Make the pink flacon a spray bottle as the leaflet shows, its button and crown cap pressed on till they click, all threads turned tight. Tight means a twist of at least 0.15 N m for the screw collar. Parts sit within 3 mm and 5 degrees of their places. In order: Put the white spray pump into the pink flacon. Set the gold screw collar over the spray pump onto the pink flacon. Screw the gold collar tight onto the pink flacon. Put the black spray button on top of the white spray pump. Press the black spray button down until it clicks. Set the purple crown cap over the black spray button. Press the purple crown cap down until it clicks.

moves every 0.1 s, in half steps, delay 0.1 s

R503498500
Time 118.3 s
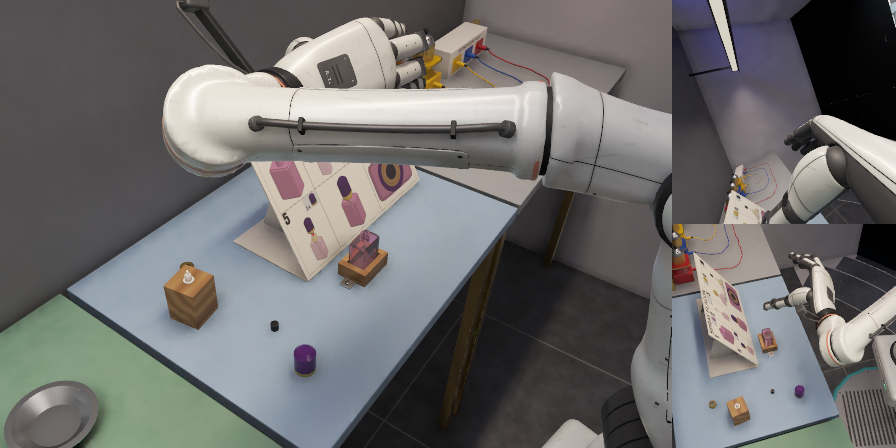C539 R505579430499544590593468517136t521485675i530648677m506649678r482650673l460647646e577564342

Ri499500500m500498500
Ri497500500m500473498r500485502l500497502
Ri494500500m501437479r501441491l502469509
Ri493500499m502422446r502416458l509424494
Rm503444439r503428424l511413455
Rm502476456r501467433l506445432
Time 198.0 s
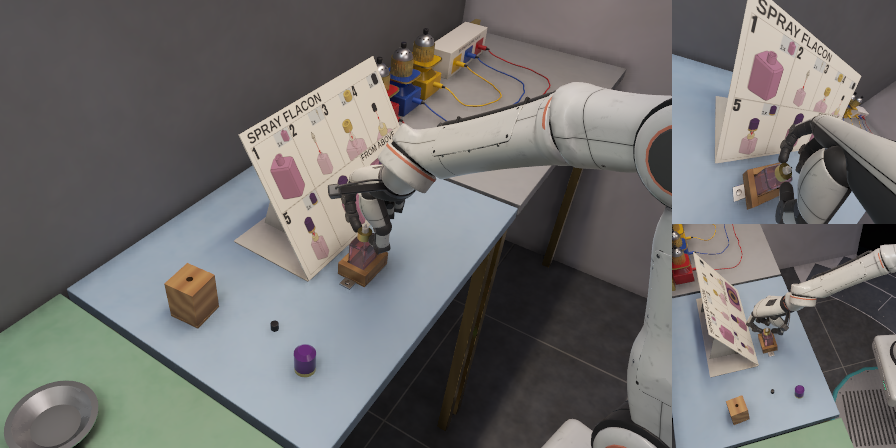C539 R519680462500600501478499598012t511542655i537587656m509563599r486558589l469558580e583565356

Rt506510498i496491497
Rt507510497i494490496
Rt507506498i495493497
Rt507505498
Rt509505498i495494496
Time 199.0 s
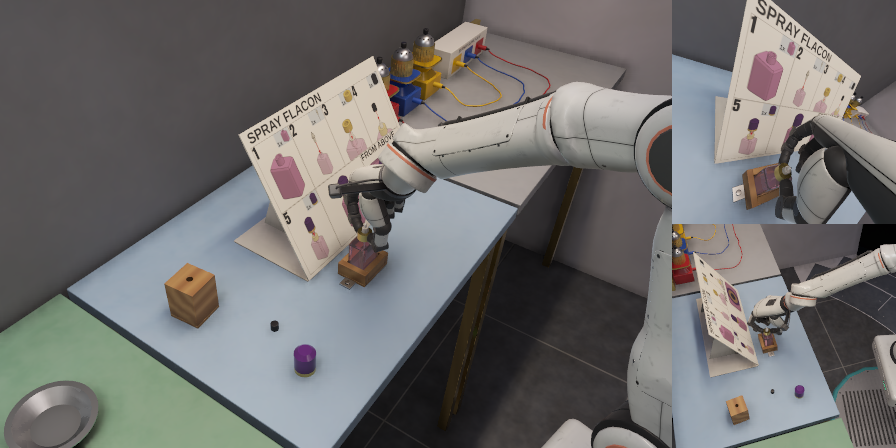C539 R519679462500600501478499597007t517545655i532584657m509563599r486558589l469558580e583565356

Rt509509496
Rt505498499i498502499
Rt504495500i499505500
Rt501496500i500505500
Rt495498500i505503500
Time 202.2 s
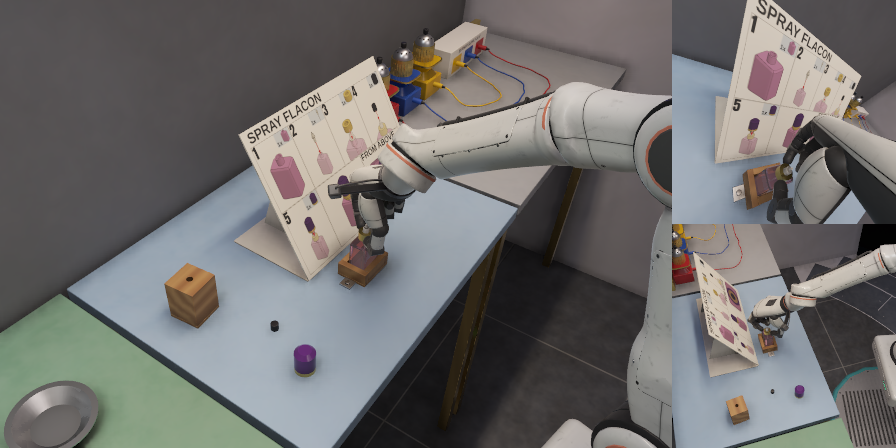C539 R519680462500600501478499598017t524539654i525591656m509562600r486558590l469557581e583565356

R501492498r500500502
R501484498t500501500r500499502l500500501
R501484498501500498500
hold
hold
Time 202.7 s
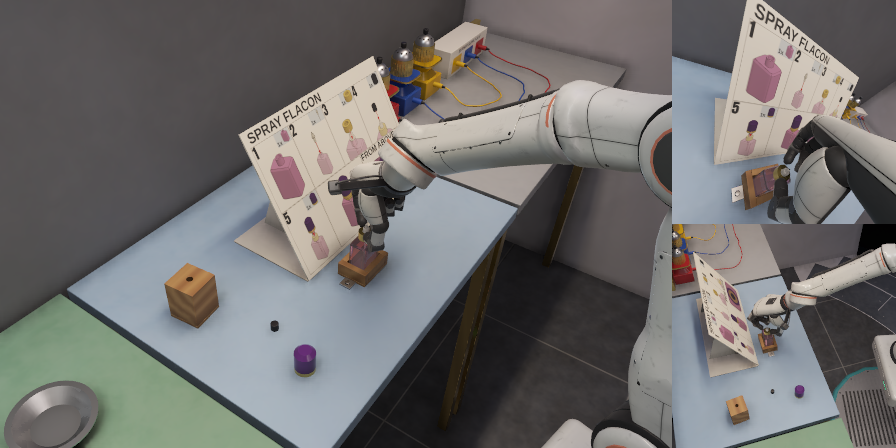C539 R519677462500600501478499598015t524541655i524592656m509562605r486557594l470555585e584565355

hold
Rt500504500i501495500
hold
Rt500504500i501495500
Rt500498500i500495500
Ri500495500
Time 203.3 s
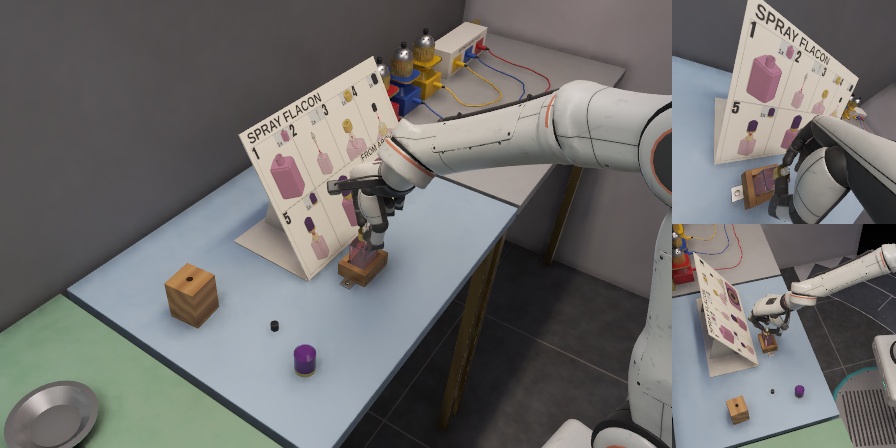C539 R519677462501600501478499598009t525544655i525588657m509562605r486557594l470555585e584565355

Rt500504498i500495498m500500499r500500499l501500499
Rt501513495i502490494m500500496r500500496l501500496
Rt502520492i503485491m500500495
R501500498500502500500t502518492m500500495r500500496l501501496
R503500500500510500500t502520492i503483491m500500495r500500496l501501496
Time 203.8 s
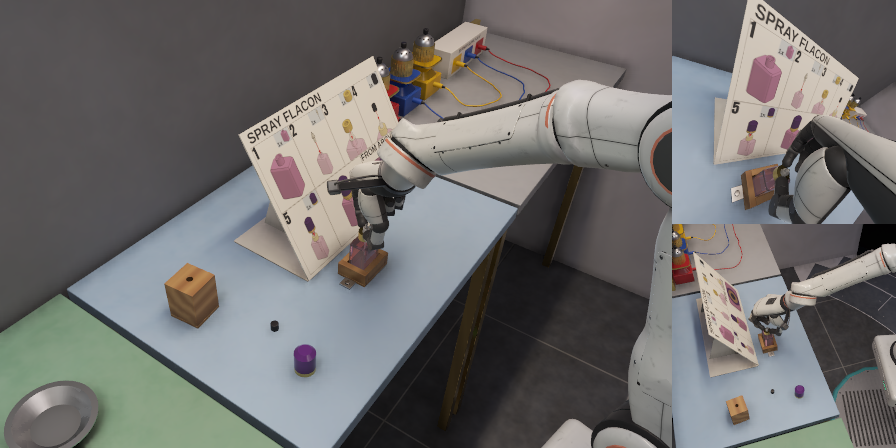C539 R519677462501600501478499598008t524544654i525585656m509562601r486557591l470556582e584565355

R503500500500520500500m500500496r500500496
R503500500500528500500m500500496r500501496l500501497
R503500500500532500500t504519492m500500496r500501496l500501497
R504500498500532500500
R504500498500534500500m500500496r500501496l500501497
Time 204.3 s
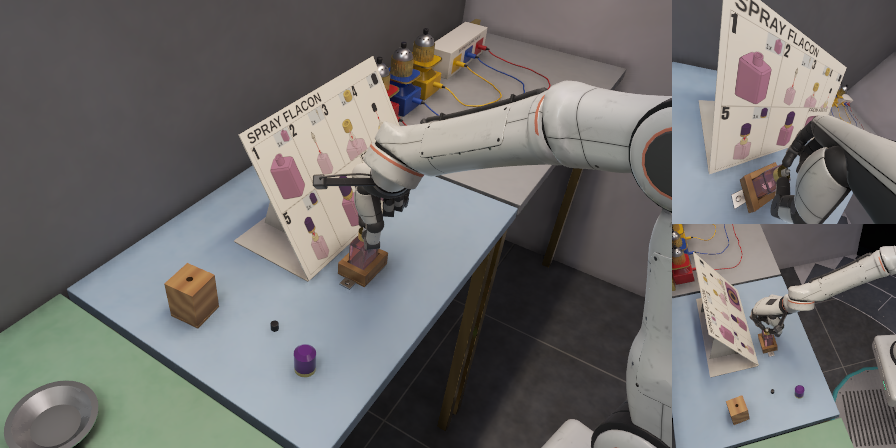C539 R519677462500600501496499600008t521545654i525585657m509562594r486557585l470557577e582565356

R504500498501534498500
R502500497501534498500m500501497r499501497l500501497
R501502498498532499500m500502498r499502498l500501498
R501502498498528499500
R501502498500522500500
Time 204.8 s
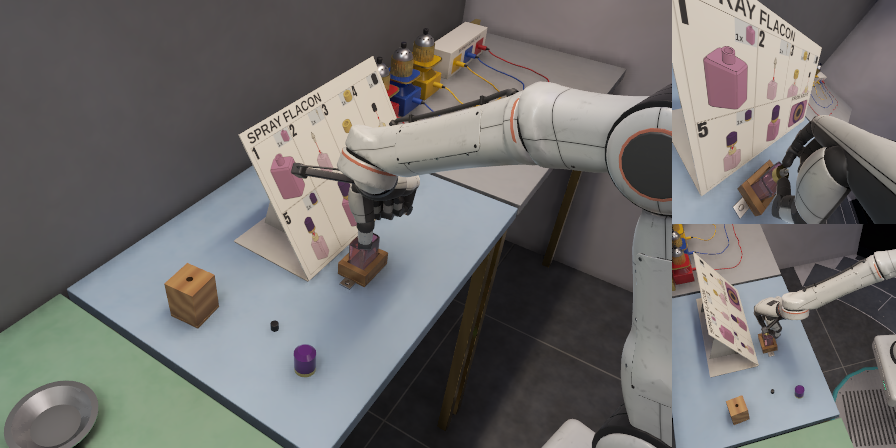C539 R519677461500600501526499597008t520545655i525585656m509563590r486559580l469559573e577567359

R500502497500516500500t508520491r500502499
hold
R500502500498504499500
hold
hold
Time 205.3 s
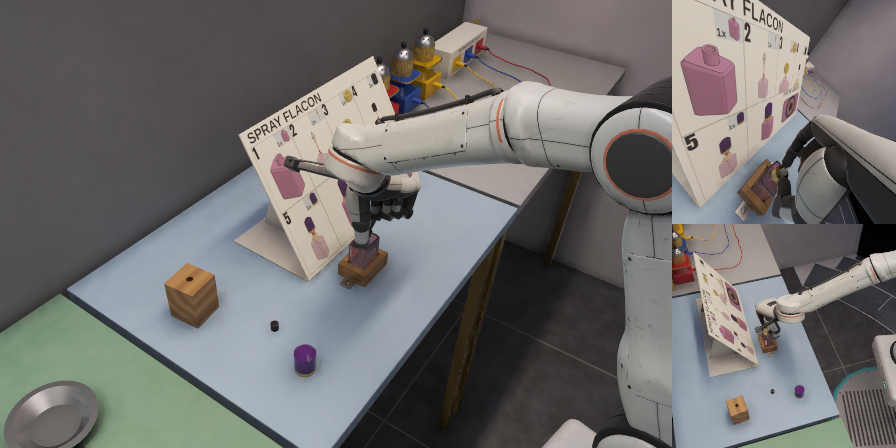C539 R519677461500600501537499593008t520545655i525585656m509564589r486561579l469559572e575567360

R498502499500508500500
R500502497500516500500t510520491i503484492
R498502499500520500500
R498502499500518500500
R498502499500512500500
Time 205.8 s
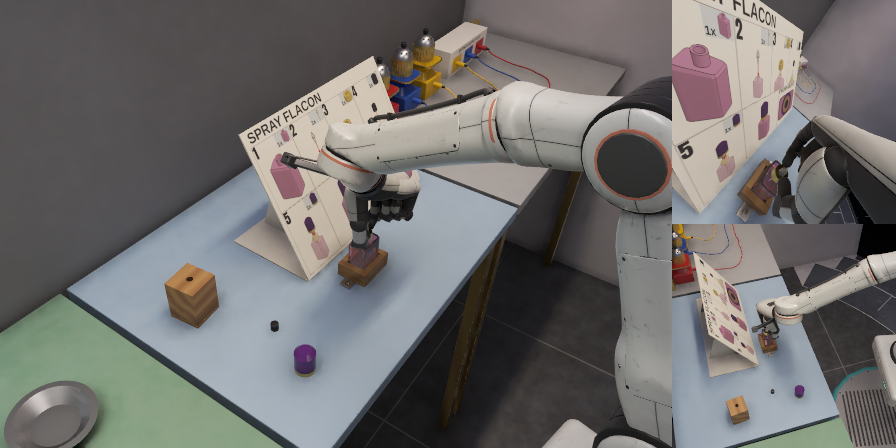C539 R519677461500600501546499589008t520545655i525585656m509564589r486561579l469559572e573568361

hold
hold
R497500500t508515494i502488495
Rt503505498i501496498
Rt500499500i500501500
Rt500498500
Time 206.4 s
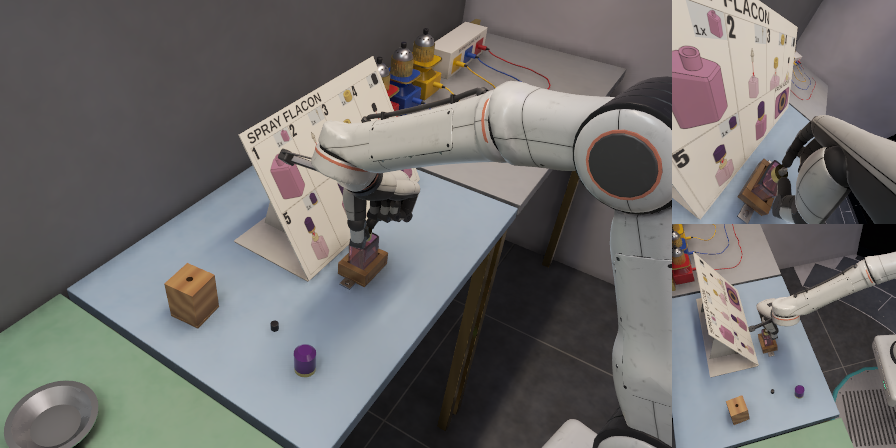C539 R519677461500600501550499587008t519545655i525585656m509564589r486561579l469559572e572569362

Rt500497500i499502500
R501496498t500497500i499503500
R503478500t500497500i499504500
R498460496500496500500t502499500i500504500m500499504r500499502l500499502
R481462479500486500500t503500500m500498509r500495505l501496504
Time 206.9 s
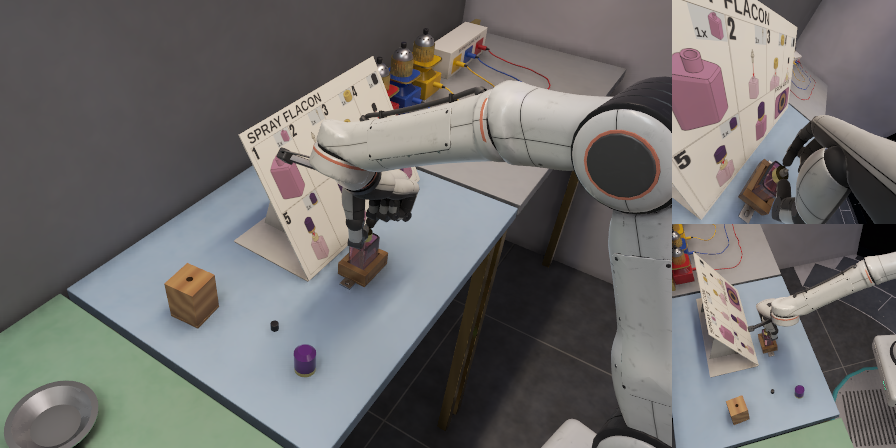C539 R519676461500600501550499586013t519542655i525588656m509564589r486561579l469559572e573569362

R460478458500474500500t504501500i500501500m500497511r500497509l500499506
R445504441501466498500m499499510r500499506l501499504
R436524433503462500500m499500507r500500504l500501506
R432534431502462501500t501500500r500500503l501498506
R432534431500464503500m500501503
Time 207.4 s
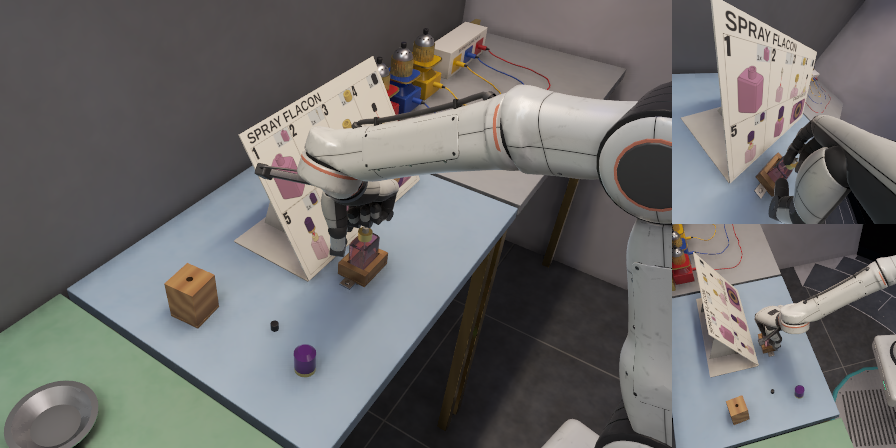C539 R507673450501600503528497596012t523542655i525591656m509561603r486558587l469557579e575566355

R434534429500464503500r500500503l501499503
R432534428502462501500r500500503
R432534431502462501500r500500503
R436534436500466503500r500500503
R450528447500472503500
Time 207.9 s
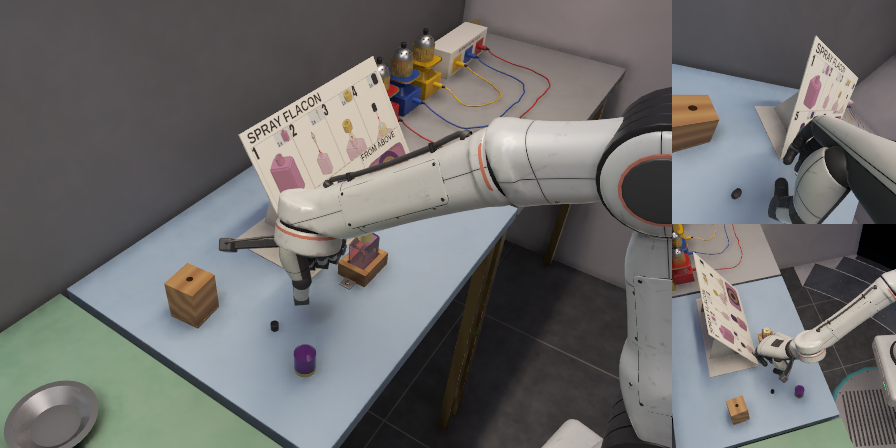C539 R488683431501600505493495600013t524542655i525591656m509562605r486557592l470556584e572566352

R464518461499478502500
R482508481
hold
hold
hold
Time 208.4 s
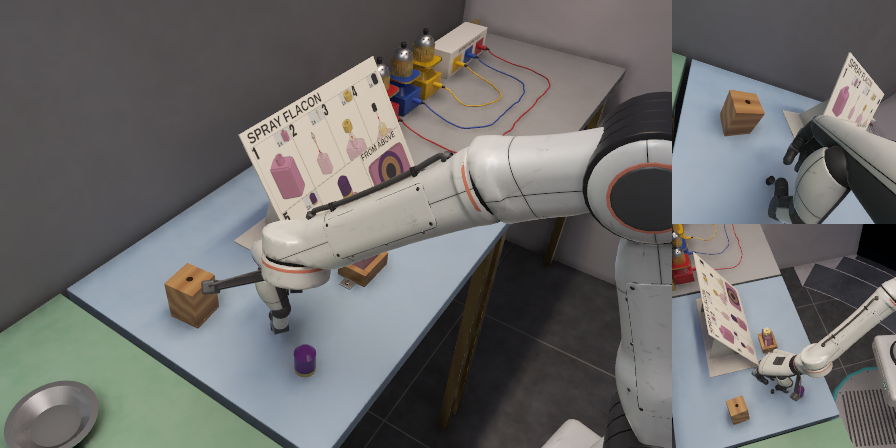C539 R479687422500600505478495597013t524542655i525591656m509562605r486557594l470556584e569567351

hold
hold
R502498501
hold
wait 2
R503520500
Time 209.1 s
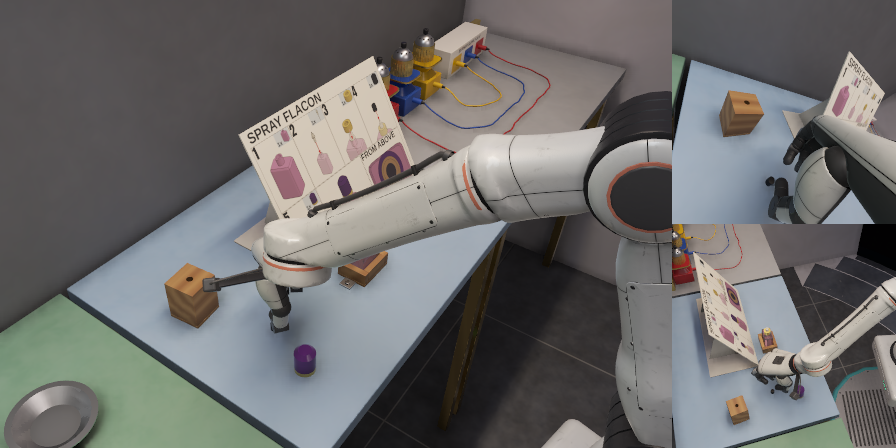C539 R479687423499600505478495597013t524542655i525591656m509562605r486557594l470556584e569567351

R503542500
R503552500
R501544498500498503500
R503532500
R503518500
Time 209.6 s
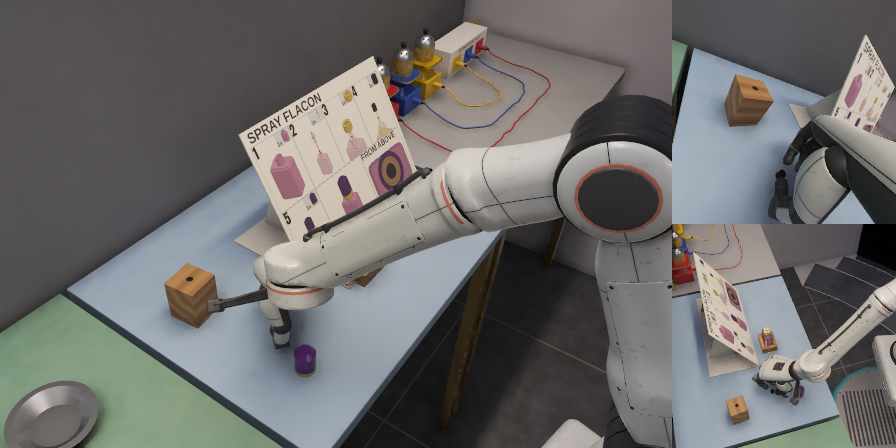C539 R479698422499600505477495597013t524542655i525591656m509562605r486557594l470556584e565569353

R503506500
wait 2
Rt500504500i500496500
hold
Ri500495500
Rt500503500i500495500
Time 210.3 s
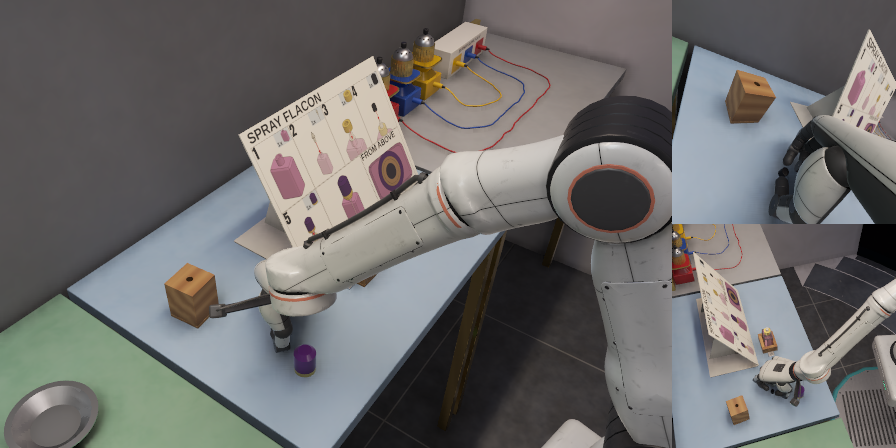C539 R479700423498600505477495597009t524545654i525589656m509562605r486557594l470556584e563570354

hold
Rt500502500i500495500
Rt500503500i500495500
hold
Rt500503500i500495500
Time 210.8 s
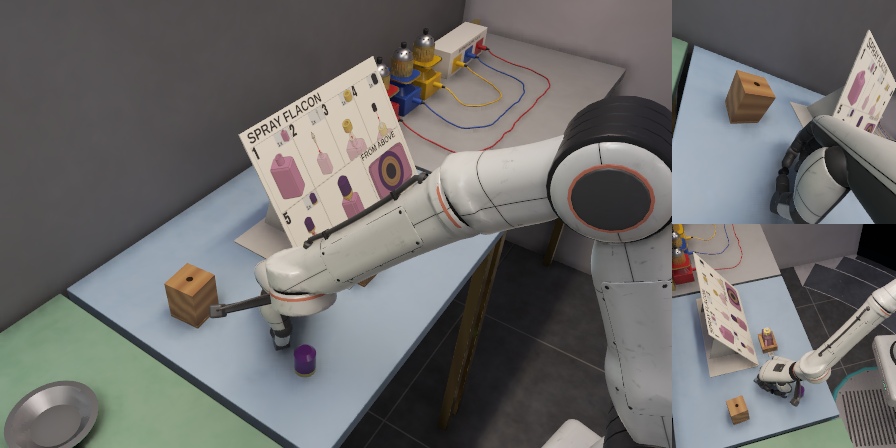C539 R479700423498600505477495597003t524548654i525583656m509562605r486557594l470556584e563570354

Rt501502499i501497499r500500499
Rt502508496i502492495m500500496r500500496l500500497
Rt502514493i503487492l501501496
R502486501t502514493i503486492m500500495r500500496
R503462502t502515494i502486493m500500495r500500496l501501496
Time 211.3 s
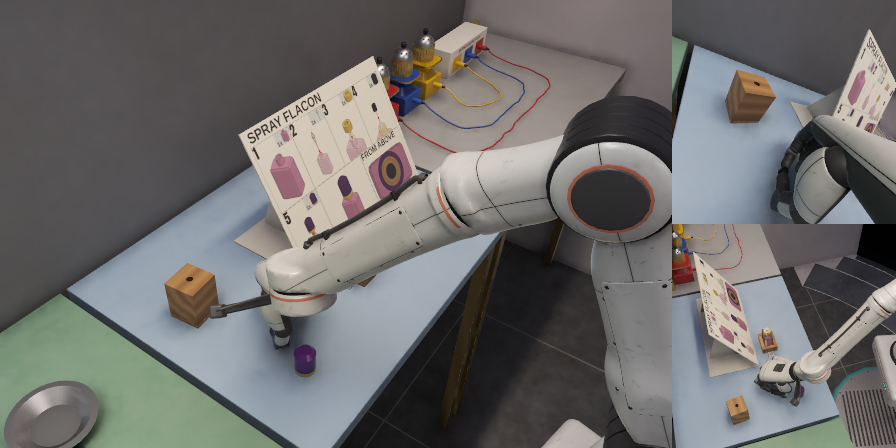C539 R479700423498600505477495597000t525551653i527580655m509562602r486557591l470556582e563570354

R514444514500498500500r500500496
R537440534500494500500i501486493m500500496r500500496l501501497
R556442552500492500500m500500496r500501496l500501497
R564446561500492500500
R564452564500494500500m500500496r499501496l500501497
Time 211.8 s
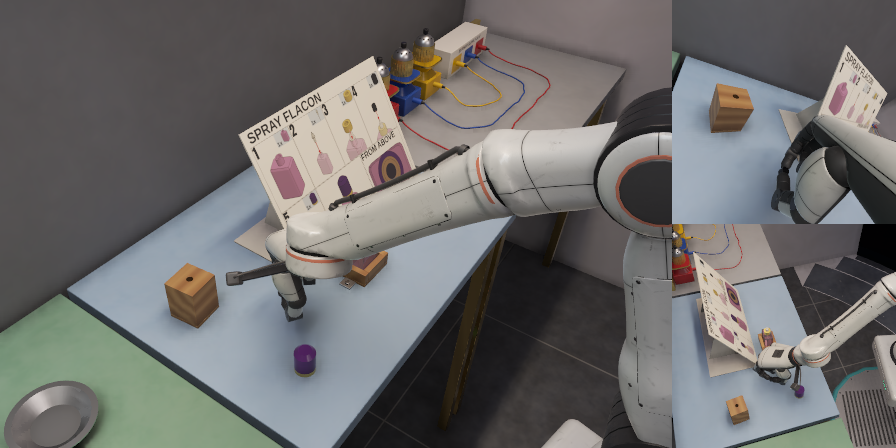C539 R486687429498600505474495596000t524551654i526580656m509562596r486557585l470557577e574566352

R564452564500494500500m500500496l500501497
R565454562500494500500m500501496r499501497
R564454561501494498500
R561456559501494498500m500502498r500502499l500501499
R558458556501494498500
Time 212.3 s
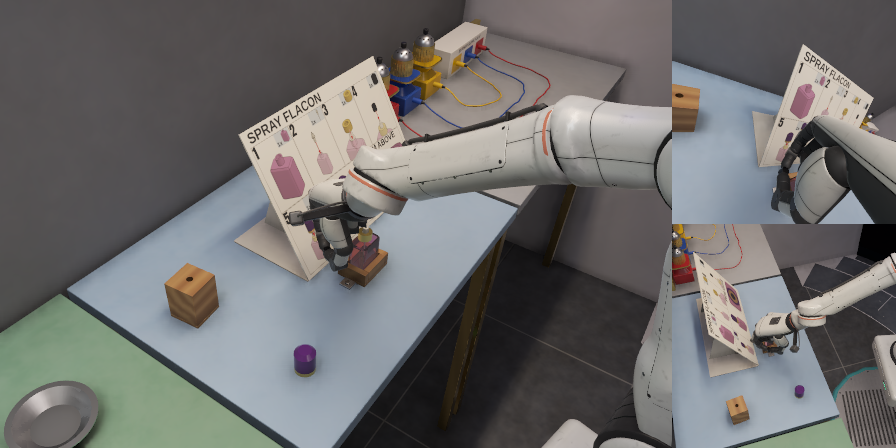C539 R503675446498600505468495594000t524551654i526580656m509563590r486558581l469559573e585563349

R553462552501494498500
R551464551501494498500r499502499
R543480542501494498500
R530508527
R516520512
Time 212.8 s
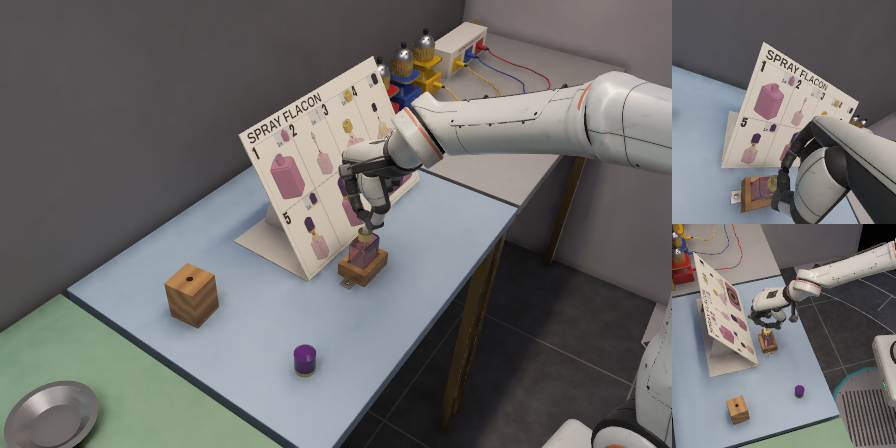C539 R517665460498600505462495592000t524551654i526580656m509564589r485561580l469560572e589563349

hold
hold
R501498498502498501500
hold
R503498500500500500500
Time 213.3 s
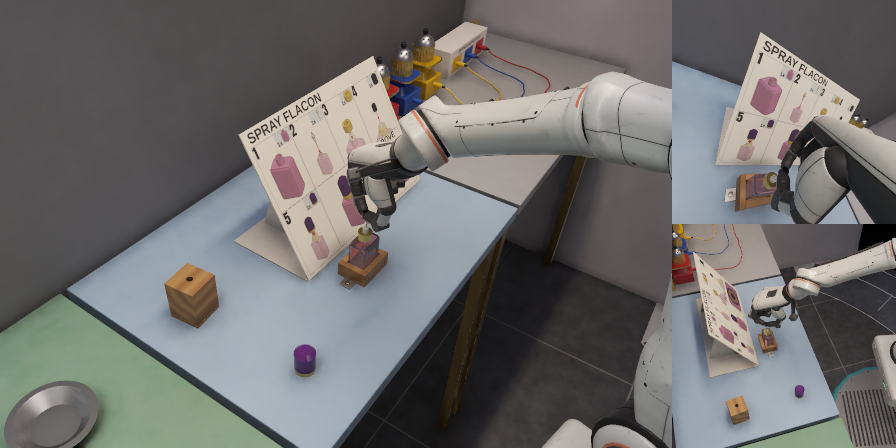C539 R519668462499600505461495592000t524551654i526580656m509564589r485561580l469560572e588563351

hold
hold
R501502498
R501506498
R501510498
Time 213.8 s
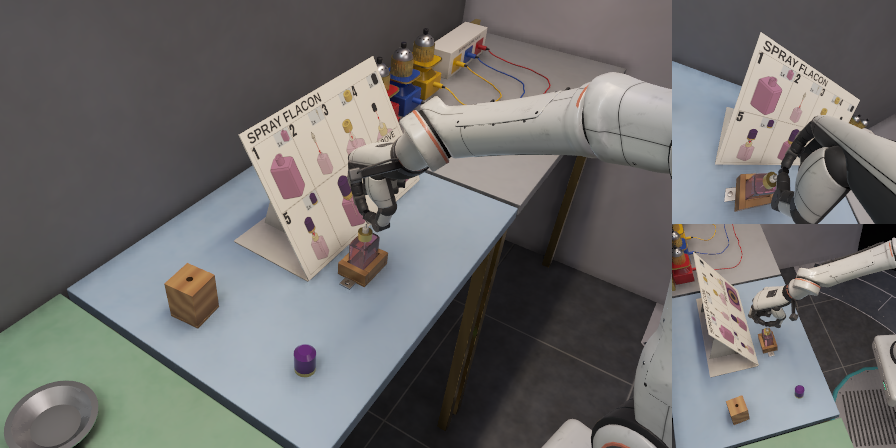C539 R519669462499600505461495592000t524551654i526580656m509564589r485561580l469560572e588563351

R501510498
R501508498
R503508500
R503508500
R503508500
